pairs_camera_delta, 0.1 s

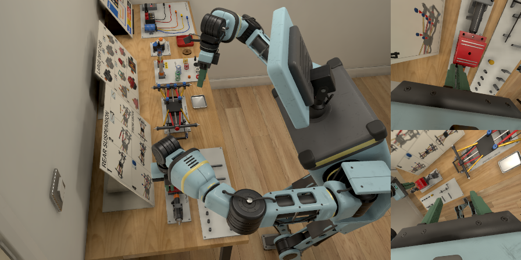R 24 -190 1334, -18 83 53, 17 -51 84, 66. L -90 201 1243, 0 68 73, 99 -9 9, 6. Base. Camera 1147, 0 -68 -73

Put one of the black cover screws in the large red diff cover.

R: position x=+0 y=+0 z=+0 | L: position x=+0 y=+2 z=+2 grip=-6 | base forward=+0 left=+0 turn_left=+0.0
